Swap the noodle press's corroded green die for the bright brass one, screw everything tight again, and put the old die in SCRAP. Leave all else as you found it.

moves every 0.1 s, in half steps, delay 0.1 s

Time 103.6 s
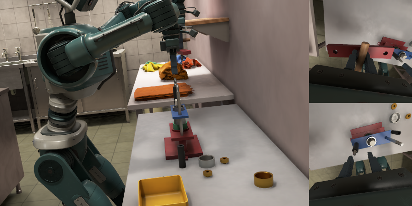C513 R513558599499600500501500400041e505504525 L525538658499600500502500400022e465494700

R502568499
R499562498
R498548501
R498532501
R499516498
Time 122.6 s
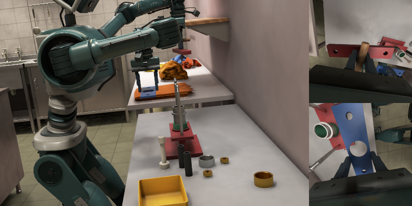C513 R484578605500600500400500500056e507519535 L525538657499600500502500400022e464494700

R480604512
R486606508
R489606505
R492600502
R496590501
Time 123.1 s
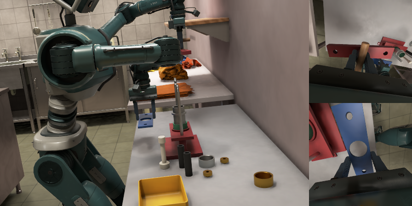C513 R480607607500600500400500500056e506535540 L525538657499600500502500400022e464494700

R498570501e493532512
R498544501
R500520500
hold
hold
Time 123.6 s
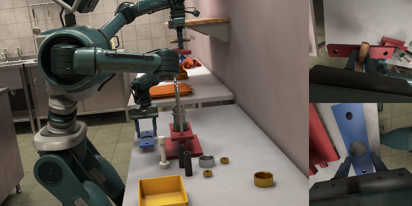C513 R480621608500600500400500500056e505540542 L525538657499600500502500400022e464494700

hold
hold
R500508500
R502520499
R500524500
R500522500500498500519
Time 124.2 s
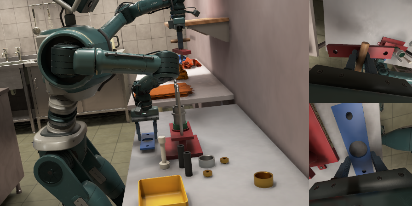C513 R480625608500600500400500500056e505542542 L525538657499600500502500400022e464494700

R500514500
hold
hold
hold
hold
R500484500
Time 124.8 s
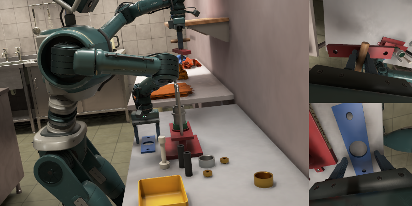C513 R480626608500600500400500499075e504543543 L525538657499600500502500400022e464494700

R500464500500496500487
R500438500500478500500
R501418498500454500500
R503404495500434500500
R504396493498420501500
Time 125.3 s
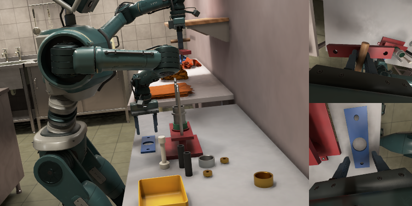C513 R480611608500600501403500475062e507532540 L525538657499600500502500400022e464494700

R507396488498412501500
R511398478500408500500
R518404466500406500500
R524416452498408501500
R537446432498416501500
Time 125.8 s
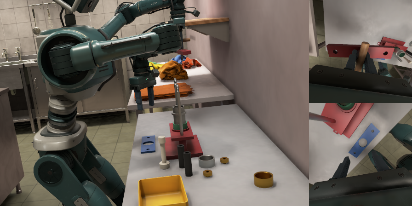C513 R483584601500600500454501411062e508516529 L525538657499600500502500400022e464494700

R550476420498428501500
R567494421498450501500
R580500436501472502500
R591504462500488500500
R595510484
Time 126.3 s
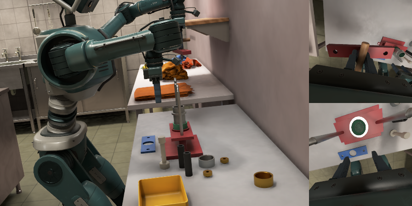C513 R501579583500600501500501400062e506517508 L525538657499600500502500400022e464494700

R570530497
R537548500
R515546500
R502534501500500500460
R498518501500500500460
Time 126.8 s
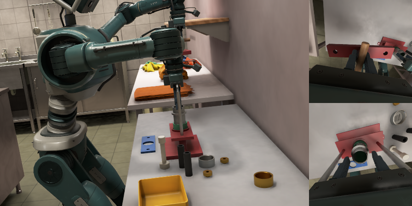C513 R514588582500600500501500400062e507523508 L525538657499600500502500400022e464494700

R498506501500500500460
R500500500500500500460
R500500500500500500490
R500500500500500500490
R500500500500500500490
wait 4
R500484500
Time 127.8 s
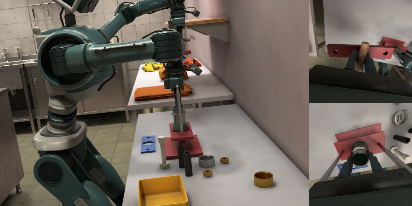C513 R514589582500600500501500400043e507524508 L525538657499600500502500400022e464494700

R498466499
R487448491
R472444483
R449462464
R425488448e483486447
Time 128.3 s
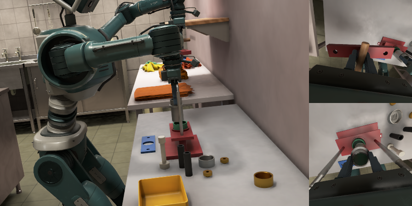C513 R509579579500600500501500400043e505518503 L525538657499600500502500400022e464494700

R413510441e481494445
R416528443e482508451
R426552450e487524460
R439570461
R457582472
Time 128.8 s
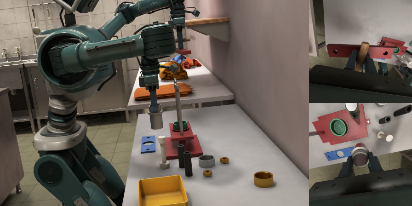C513 R488587565500600500501500400043e501522491 L525538657499600500502500400022e464494700

R475582484
R487566491
R495544497
R498520501
R500506500
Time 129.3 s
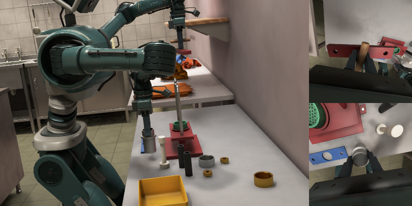C513 R483604562500600500501500400043e501531491 L525538657499600500502500400022e464494700

hold
hold
R500506500
R500514500
R500518500502500499500
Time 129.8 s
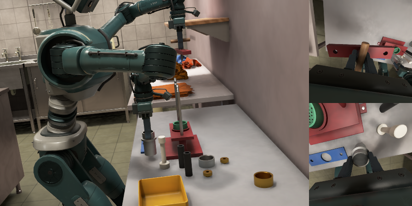C513 R484606562500600500501500400043e501533491 L525538657499600500502500400022e464494700

R500518500
R498516501
R499514502500500500519
R500510500
hold
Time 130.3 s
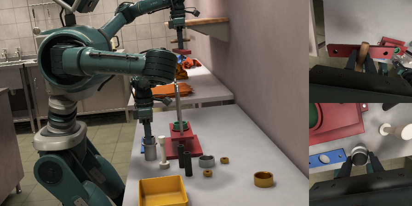C513 R484610562500600500501500400056e501535492 L525538657499600500502500400022e464494700

hold
hold
hold
R500484500
R501464502
R505442509
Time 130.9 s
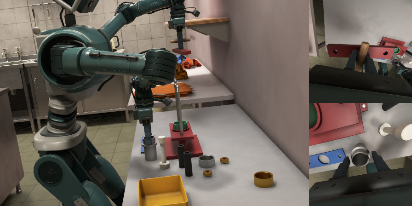C513 R484608562500600500500500400062e501533491 L525538657499600500502500400022e464494700

R510430522500500500509
R525444551e522462548
R542468576
R561486578
R578496565
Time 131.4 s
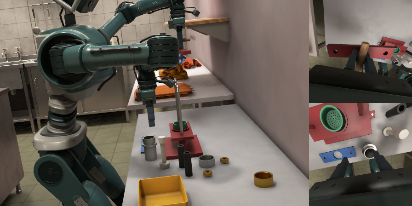C513 R491595575500600500501500400071e506526504 L525538658499600500502500400022e464494700

R592504539
R595510515
R571528503
R541544499499500498500
R518544499
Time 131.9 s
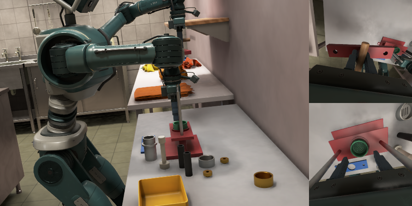C513 R512599582499600500500500400071e507530509 L525538657499600500502500400022e464494700

R504534501
R500518500
R499506498
hold
R498500499500500500460
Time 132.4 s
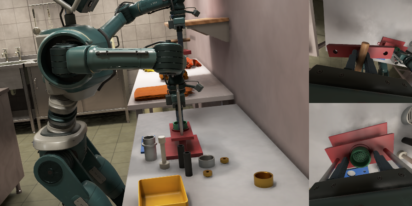C513 R514605582500600500500500400071e507532509 L525538657499600500502500400022e464494700

R500500500500500500460
R500500500500500500460
R500500500500500500460
R498500499500500500460
R498500499500500500490
